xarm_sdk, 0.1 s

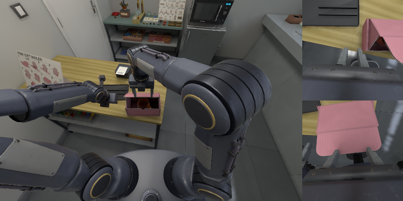R 409 41 259, 0 -1 -100, -3 -100 1, 75. L 419 224 186, 43 -2 -90, -6 -100 -1, 25. Base. Head 0 54. Camera 44 1 718, 58 0 -81, 0 -100 0
right.set_servo_cartesian([409.5, 40.7, 259.4, 179.3, -0.3, -2.0])
right.set_gripper_position(579)
left.set_servo_cartesian([419.4, 224.2, 185.8, -179.2, -25.8, -3.8])
left.set_gripper_position(193)
base.move(0.0, 0.0, 0.0)
head.move(-0.1, 54.4)

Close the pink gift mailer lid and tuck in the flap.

right.set_servo_cartesian([397.7, 41.6, 245.7, 179.2, -0.4, -2.0])
left.set_servo_cartesian([437.3, 236.1, 188.6, -177.9, -17.0, -12.8])
base.move(-0.1, 0.0, 0.0)
head.move(-0.1, 54.2)
